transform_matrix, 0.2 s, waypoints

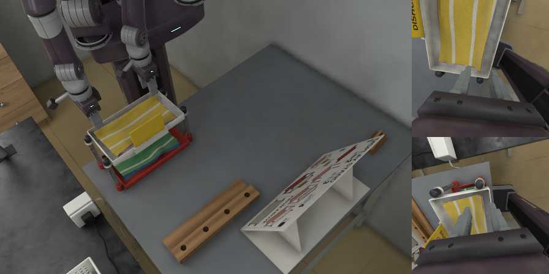R 259 -316 238, 0 0 -100, -99 -13 0, 42. L 231 -101 235, 0 0 -100, -99 -14 0, 42. Base. Camera 1125 -355 1122, -54 27 -80, 53 84 -8
right matrix: 0.130 -0.992 0.005 0.259 -0.992 -0.130 -0.005 -0.316 0.005 -0.004 -1.000 0.238; gripper: 0.042
left matrix: 0.138 -0.990 -0.001 0.231 -0.990 -0.138 0.002 -0.101 -0.003 0.000 -1.000 0.235; gripper: 0.042
base: 0.000 0.000 0.000

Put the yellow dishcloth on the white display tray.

right matrix: 0.129 -0.992 0.007 0.259 -0.992 -0.129 -0.002 -0.317 0.003 -0.006 -1.000 0.264; gripper: 0.050
left matrix: 0.138 -0.990 -0.003 0.231 -0.990 -0.138 0.003 -0.101 -0.003 0.002 -1.000 0.263; gripper: 0.050
